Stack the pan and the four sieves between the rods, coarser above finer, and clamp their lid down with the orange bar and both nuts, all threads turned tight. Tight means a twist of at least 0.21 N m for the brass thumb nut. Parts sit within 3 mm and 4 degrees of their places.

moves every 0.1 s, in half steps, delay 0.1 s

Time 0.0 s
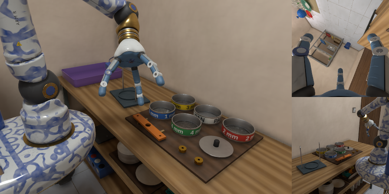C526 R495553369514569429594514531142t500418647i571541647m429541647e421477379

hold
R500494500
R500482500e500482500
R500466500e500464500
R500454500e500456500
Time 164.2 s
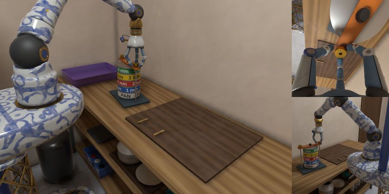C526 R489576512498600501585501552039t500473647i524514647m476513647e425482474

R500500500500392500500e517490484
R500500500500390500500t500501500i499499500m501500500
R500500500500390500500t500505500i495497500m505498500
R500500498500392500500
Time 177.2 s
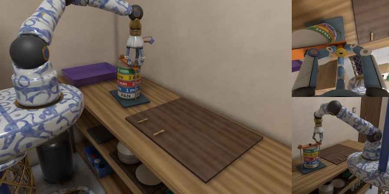C526 R489577512498600501478501402023t500481645i521508646m486510645e415496486

R502496498500516500500t501521489i465490479
R502496498500516500500
R502496498500516500500
R502496498500516500500
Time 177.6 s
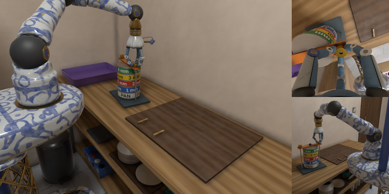C526 R489577512498600501468500405023t500481645i521508646m486510645e414496487

R502496498500516500500
R502496498500516500500t501521488i465491478m520481484
R502496498500516500500t501521489
R502496498500516500500e495508505
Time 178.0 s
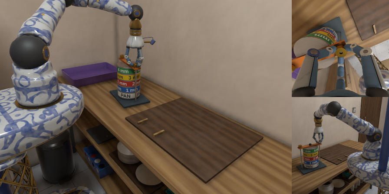C526 R489577512498600501458500409023t500481645i521508646m486510645e414497487

R502496498500516500500t501521488i464492478
R502496498500518500500t501521488
R502494498500518500500t501521489
R500494498500516500500t501521489
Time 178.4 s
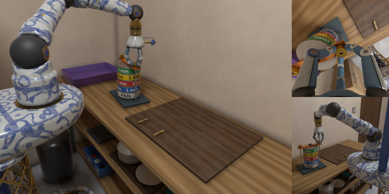C526 R489577512498600501449500414023t500481645i520508646m486509645e414499488

R500496498502516500500t502521488m520480484
R500496498502516500500t502521488i463492477
R500494498500516500500t502521489i463493478
R500496498500516500500t502521488i463493477
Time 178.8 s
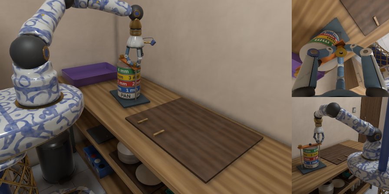C526 R489577512498600501440500420023t500481645i520508646m485509645e413499488

R500496498500518500500t502521488
R500494498500518500500t502521489m520482485
R500496498500516500500t502521489
R500496498500516500500t502521489
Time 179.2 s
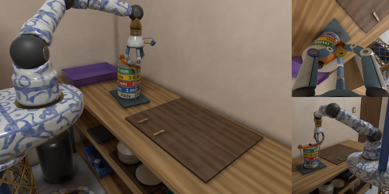C526 R489577512498600501432499427023t500481645i520509646m485508645e413500489

R500494498500516500500t502521489i463493477
R500494498500512500500t502521489
Rt502521489
Rt502520489i463494477
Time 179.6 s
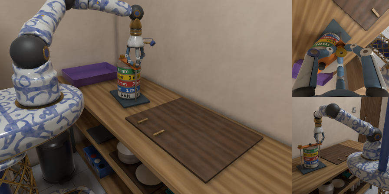C526 R489577512498600501426499433023t500481645i520509646m485509645e413500489

Rt502520489m520483486
Rt502517492i468493482m517487490
Rt501506497i488497495m506494496
R497494496t500499500i501500500m500499500
Rt500499500i501501500m499500500
R500494498t500499500m498501500
Rt500499499i501502499m498501499
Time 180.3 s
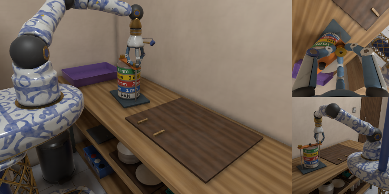C526 R489577512498600501425499434027t500478646i523509647m484509645e413500489

R500496498t500496500i503503500m495503500
R500490498500486500500t500493500i504505500m493504501
R500484500500468500500t500493500m493504501
R500480500498452500500t500496500m495503501e500486492
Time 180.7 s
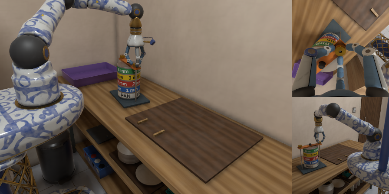C526 R489575512498600501428499431035t500474646i525512646m479512645e413499488

R500476500498440500500e502484489
R500476500498434500500i500501500e503480487
R500476500498432500500
R499476504498432500500
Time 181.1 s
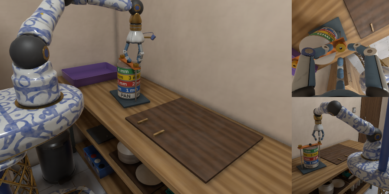C526 R489571512498600500462499407043t500470646i526514646m475514646e414496486

R497478507498432500500
R494482511500432500500
R491484516500432500500
R490490518498432500500e501492494
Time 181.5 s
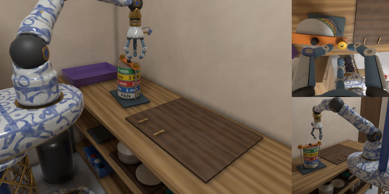C526 R488566513499600499514499401044t500470646i526515646m475514646e415490482

R490496520498432500500
R490500520498432500500
R490500520498432500500
R488500521500432500500
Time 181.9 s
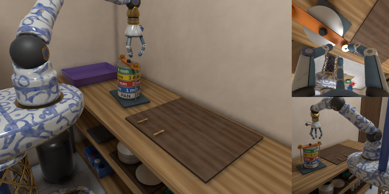C526 R486565518500600498561499421044t500470646i526515646m475514646e415488481

R488502521500432500500
R490502520498434500500e504498497
R490500522498432500500e504500499
R488502523498432500500e505496497
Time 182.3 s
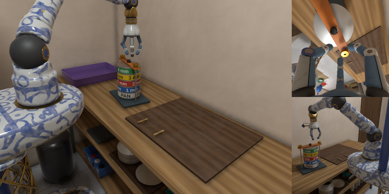C526 R484565522501600498592498461044t500470646i526515646m475514646e416487479

R490500520498432500500e507494494
R490500520500432502500e507496496
R490502520500434502500
R488502521498432500500
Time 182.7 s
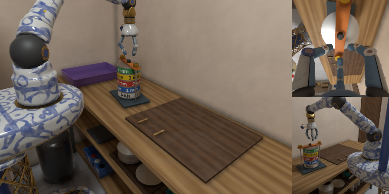C526 R482565527502600499599498512044t500470646i526515646m475514646e418486479

R488500521498432500500
R490500520500432500500
R490500520500432500500
R490500520498432500500
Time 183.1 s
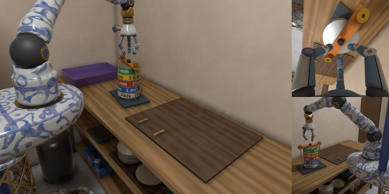C526 R479565532502600500580498559044t500470646i526515646m475514646e420485478

R490502520498432500500
R488502521500432500500
R490500520500432500500e507506503
R490500520498432500500
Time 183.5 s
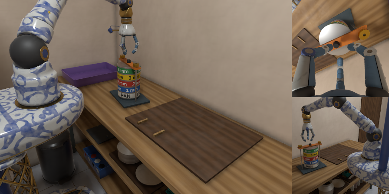C526 R477566536502600501541498591044t500470646i526515646m475514646e422485477

R488502521498432500500
R488502521498434500500
R490502520498432500500
R490502522500432502500
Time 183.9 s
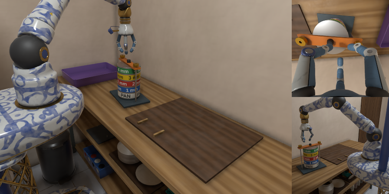C526 R474566541501600501490499600044t500470646i526515646m475514646e424487478

R490500522500432502500
R490500520498432500500
R488502521498432500500
R490502520500432500500
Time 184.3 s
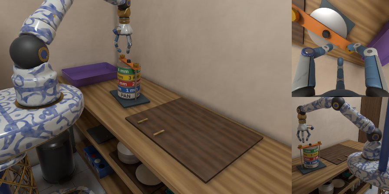C526 R472566546500600501442499582044t500470646i526515646m475514646e428489479

R490500520500432500500e504512509
R488500521500432500500
R488502521500436500500
R495500513500458500500
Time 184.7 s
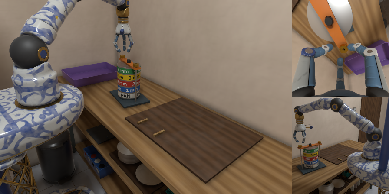C526 R470566550499600501409499542044t500470646i526515646m475514646e429492480

hold
hold
hold
R495500505500480500500
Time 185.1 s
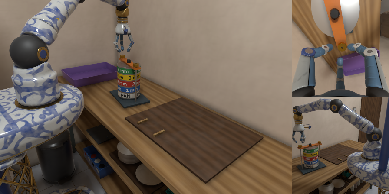C526 R469566552499600501403499525044t500470646i526515646m475514646e430493481

R494500511498464500500
R496500509498474500500
hold
hold
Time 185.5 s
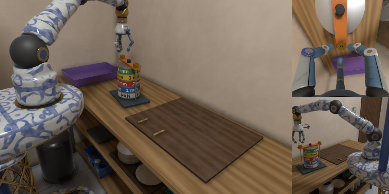C526 R468566554499600500400499508044t500470646i526515646m475514646e431495482

hold
R500512498
R497526495
R495534495
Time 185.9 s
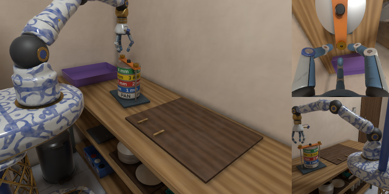C526 R468567553499600501400499508044t500470646i526515646m475514646e431495482

R495536497t500501500i498499500m502499500
R498530498t500507500i493496500m507496500
R500522498t500510500i490494500m509495500
R500512500t500510500m504498500
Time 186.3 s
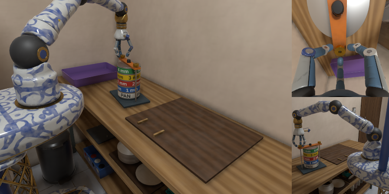C526 R467575553499600501400498508040t500471646i524514646m476513646e431495482

Rt500504500i496498500m504498500
R500500500t500503498i495497497m506497497
Rt500512494i483490490m518489490
R500500500500506500500t500521489i474485482m527484482
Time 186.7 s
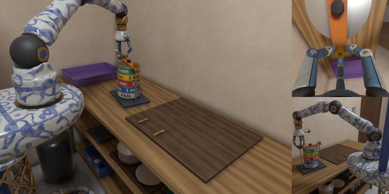C526 R467576553499600501400499508026t500478646i518510646m482510646e431495482

R500498500502540500500t500523488i472484481m528484481
R500498500502578500500m528484480
R500498498500594500500i470487480m526482480
R500498498500598502500m525481481e480506510
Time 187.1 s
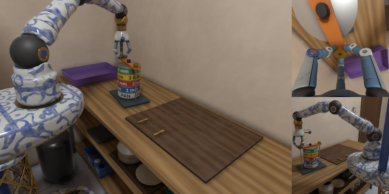C526 R467576553499600501411499545023t500480645i519506645m485512645e430495483

R498496498500598502500i469489481m525480481
R498496498500598500500
R498496498500598500500
R498496498500598500500t500519490i471492483m522480483
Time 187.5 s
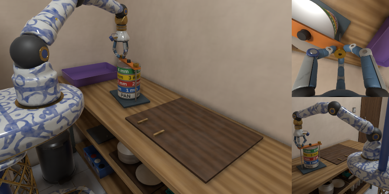C526 R467577553499600501464499593023t500480645i518507645m485512645e426497485

R498496498502600502500t500520489i470491482m524479481
R498496498502598502500t500521489i469490481m525478480
R498496498500598502500e481510508
R498496498500598500500i469490481
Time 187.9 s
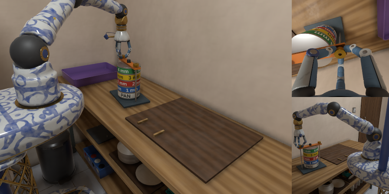C526 R467577553499600501536499593023t500480645i518508645m484511646e423498486

R496496499500598500500
R496494499502598502500
R496494499502600502500
R496494499502600500500
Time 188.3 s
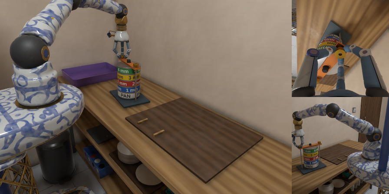C526 R467577553499600501589501545023t500481645i518508646m484512646e420500488

R496494499500598500500i468491479m525476479
R496494499500594502500e486514509
R496494499502576502500
R496494499502556500500
